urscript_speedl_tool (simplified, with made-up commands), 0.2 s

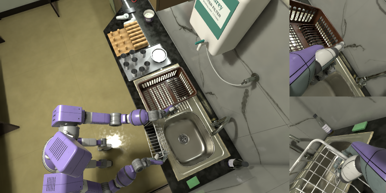R 110 1348 75, 51 33 80, 78 21 -59, 0, tips 16 50 119, 22 63 124, 4 55 126, -12 61 122. L 231 1262 332, 87 36 -34, -22 -33 -92, 0, tips 68 -93 79, 22 -39 60, 5 -38 52, -12 -36 48. Base. Camera 2293, -2 94 35, 100 2 0

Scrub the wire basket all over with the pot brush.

right: speedl(in_tool([-0.037, -0.017, -0.039, -0.23, -0.41, 0.54]), a=5)
right: rq_move(255)
right: set_thumb([0.000, 0.000, 0.000])
right: set_index([0.000, 0.000, 0.000])
right: set_middle([0.000, 0.000, 0.000])
right: set_ring([0.000, 0.000, 0.000])
left: speedl(in_tool([-0.004, 0.000, 0.002, -0.03, 0.01, 0.02]), a=5)
left: rq_move(255)
left: set_thumb([0.000, 0.000, 0.000])
left: set_index([0.000, 0.000, 0.000])
left: set_middle([0.000, 0.000, 0.000])
left: set_ring([0.000, 0.000, 0.000])
set_base([0.000, 0.000, 0.00])
